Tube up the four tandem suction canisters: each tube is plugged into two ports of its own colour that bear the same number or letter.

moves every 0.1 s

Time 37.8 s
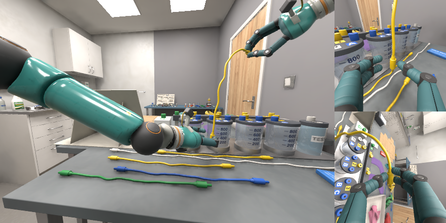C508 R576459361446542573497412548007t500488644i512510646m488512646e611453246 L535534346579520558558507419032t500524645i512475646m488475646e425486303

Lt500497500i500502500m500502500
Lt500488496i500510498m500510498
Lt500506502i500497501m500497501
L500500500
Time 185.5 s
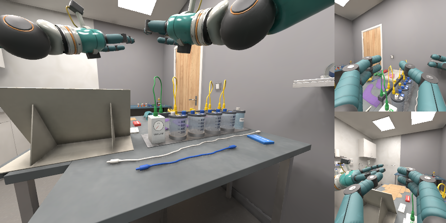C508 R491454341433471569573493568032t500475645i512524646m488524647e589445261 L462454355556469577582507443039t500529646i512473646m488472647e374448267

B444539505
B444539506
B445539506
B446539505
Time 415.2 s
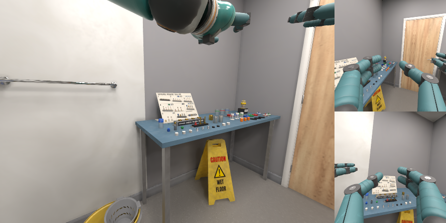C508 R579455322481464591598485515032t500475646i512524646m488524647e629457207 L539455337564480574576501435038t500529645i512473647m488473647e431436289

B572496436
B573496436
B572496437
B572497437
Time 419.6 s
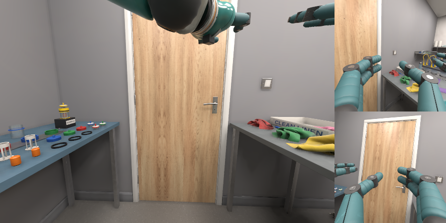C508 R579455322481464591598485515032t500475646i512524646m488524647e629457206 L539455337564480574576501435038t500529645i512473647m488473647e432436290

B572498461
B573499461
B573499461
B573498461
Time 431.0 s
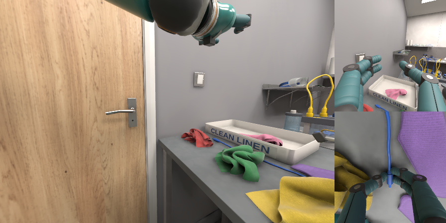C508 R610556309500600500591500542006t500486644i512508645m488511646e612457246 L540456337565480573575502434038t500529645i512473647m488473647e434437295

R500480499 L507512494499504502500
R499472500 L509518492498504502500
R499469499 L511523491498505503500
R501464499501499501500 L514528490498507503500
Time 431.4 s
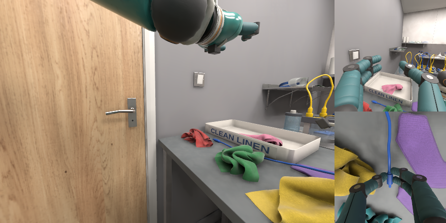C508 R610544308500600500591500542006t500486644i512509646m488511646e613451242 L544463333570484569571503429038t500529645i512473647m488473647e436439296

R503460497503498503500 L517532488497508504500
R505461490507496507500 L519535485496509505500
R508466484511494512500 L521538483496509505500
R511476482514493514500 L522540483496510505500
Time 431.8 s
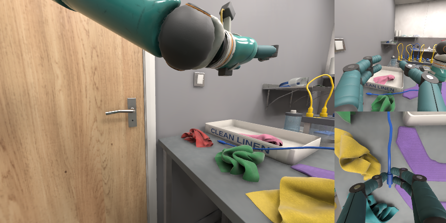C508 R612528305490599511588504548006t500486644i512509646m488511646e620446228 L552478327579492560561503421038t500529645i512473647m488473647e442446299

R512485484515493513500 L522539484496510505500
R512482482515494512500 L519535487497509505500
R512473477516496511500 L516530488497508504500
R512462472518498510500 L513525489498506504500
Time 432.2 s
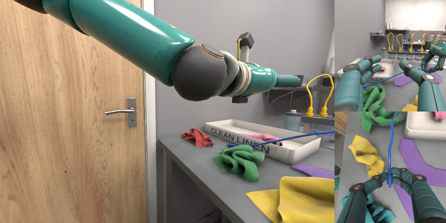C508 R617518296471590532582507556006t500486644i512509646m488511646e628448205 L561494320587501549549503413038t500529645i512473647m488473647e447454301

R512455469518499509500 L511522490498505503500
R511450470517499508500 L511520491498506503500
R509448474514499507500 L511521493498506503500
R507446482510500505500 L511522492498505503500
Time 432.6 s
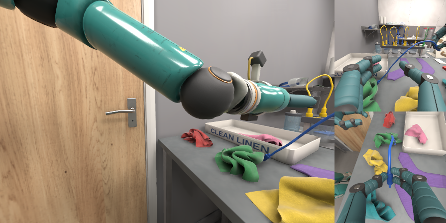C508 R621496284461575553581501559006t500486644i512509646m488511646e628452180 L566503316591506541541503409038t500529645i512473647m488473647e451460301

R505446489506500503500 L511521492498505503500
R503448495 L511521492497505503500
R501452499501500501500 L511519493498505502500
R500454501 L510518492498505502500
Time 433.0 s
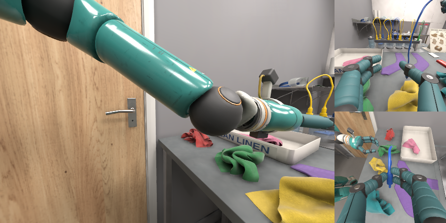C508 R623472281459571557581500559006t500486644i512509646m488511646e627451178 L571513313593511534534501406038t500529645i512473647m488473647e455466301

R500455501 L509517493498504503500
R500461501 L509515494498504502500
R500468501 L507513495499503501500
R500479501 L504508497500502501500
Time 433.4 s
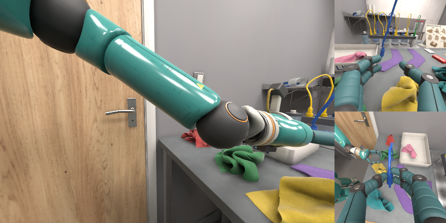C508 R623455281458571557581500559006t500486644i512509646m488511646e627447183 L575519310595514529529500404038t500529645i512473647m488473647e458470301

R500487500 L502505498500501501500
R500494500 L501502499
hold
L500500500
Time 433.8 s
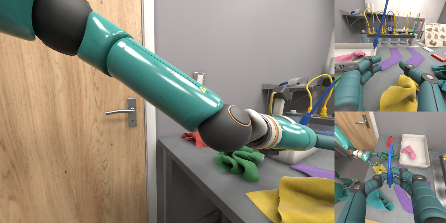C508 R623451281458571557581500559006t500486644i512509646m488511646e627447185 L576520309595515528528500404038t500529645i512473647m488473647e459471301

hold
hold
hold
hold
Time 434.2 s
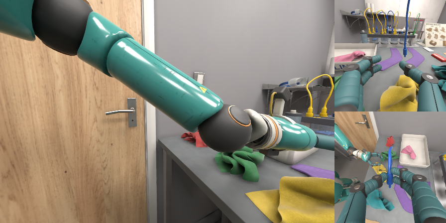C508 R623452281458571557581500559006t500486644i512509646m488511646e627447185 L576520309595515528528500404038t500529645i512473647m488473647e459471301

hold
hold
hold
hold
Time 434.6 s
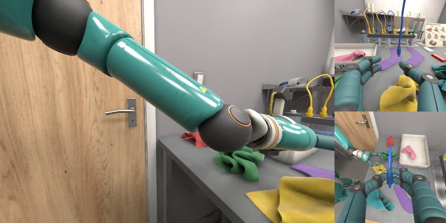C508 R623452281458571557581500559006t500486644i512509646m488511646e627447185 L576520309595515528528500404038t500529645i512473647m488473647e459471301

hold
hold
hold
hold
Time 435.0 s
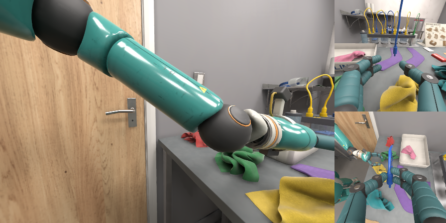C508 R623452281458571557581500559006t500486644i512509646m488511646e627447185 L576520309595515528528500404038t500529645i512473647m488473647e459471301

hold
hold
hold
hold
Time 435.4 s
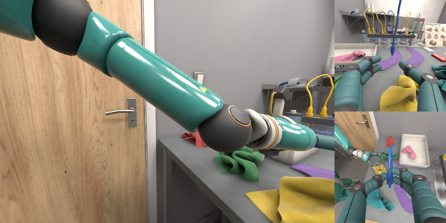C508 R623452281458571557581500559006t500486644i512509646m488511646e627447185 L576520309595515528528500404038t500529645i512473647m488473647e459471301

hold
hold
hold
hold
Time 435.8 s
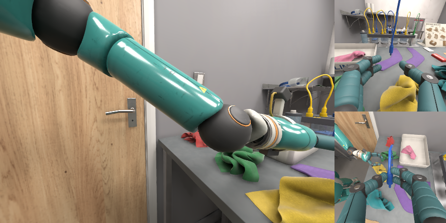C508 R623452281458571557581500559006t500486644i512509646m488511646e627447185 L576520309595515528528500404038t500529645i512473647m488473647e459471301

hold
hold
hold
hold
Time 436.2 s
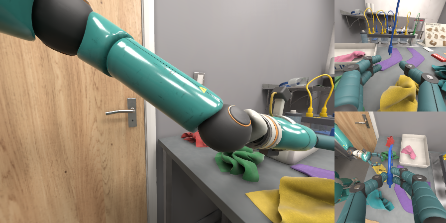C508 R623452281458571557581500559006t500486644i512509646m488511646e627447185 L576520309595515528528500404038t500529645i512473647m488473647e459471301

hold
hold
hold
hold
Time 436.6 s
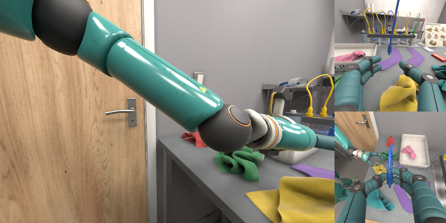C508 R623452281458571557581500559006t500486644i512509646m488511646e627447185 L576520309595515528528500404038t500529645i512473647m488473647e459471301

hold
L505500502
L511500504502500499500
L519500506504501497500
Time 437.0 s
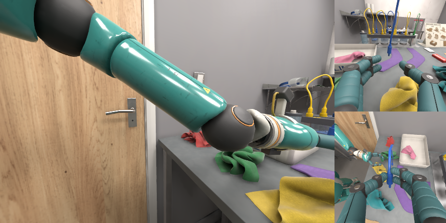C508 R623452281458571557581500559006t500486644i512509646m488511646e627447185 L578520310595514528528501404038t500529645i512473647m488473647e460472301

L526499509505501496500
L529499511505500497500
L529499510504500497500i500501500m500501500
L526500508503500498500t500496499i500504499m500504499
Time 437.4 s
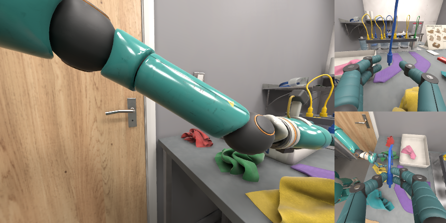C508 R623452281458571557581500559006t500486644i512509646m488511646e627447185 L590520314596508528527507404038t500529645i512473647m488473647e469479297

L521501506t500497500i500504500
L516501505t500495499i500504499m500505499
L511501503t500485496i500512497m500512497
L506500501t500497499i500503499m500502499
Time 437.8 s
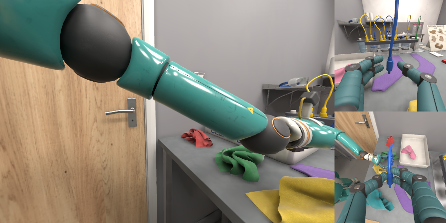C508 R623452281458571557581500559006t500486644i512509646m488511646e627447185 L598520317596507528528508404025t500521644i512479646m488480646e475483294

Lt500490497i500509498m500508498
L500500500t500506503i500495502m500495502
hold
hold
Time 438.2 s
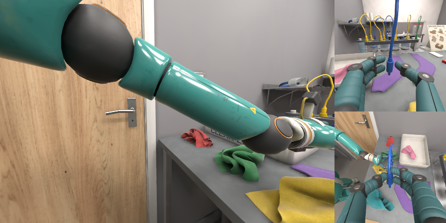C508 R623452281458571557581500559006t500486644i512509646m488511646e627447185 L598520317596507528528508404023t500520645i512480646m488480646e476483294

L499500502501500499500t500501500i500499500m500499500
L498501503t500493498i500505499m500505499
L498501502t500496500i500503500m500503500
Lt500496500i500504500m500504500
